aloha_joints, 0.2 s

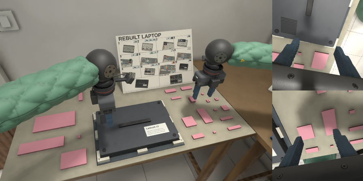R joints 101 45 -95 109 -83 90 -115, 736 -165 132, 1 0 -100, -2 -100 0, 60. L joints 112 53 -104 115 103 -88 149, 694 243 167, 0 0 -100, -100 1 0, 70. Torso joints 515. Camera 286 255 635, 72 -20 -66, -26 -97 1
[1.951, 0.932, -1.809, 2.003, 1.795, -1.533, 2.597, 0.64, 1.758, 0.785, -1.651, 1.906, -1.443, 1.566, -2.008, 0.55, 0.515]

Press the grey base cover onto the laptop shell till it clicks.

[1.956, 0.942, -1.806, 2.005, 1.801, -1.546, 2.591, 0.64, 1.757, 0.785, -1.651, 1.905, -1.443, 1.566, -2.008, 0.55, 0.515]
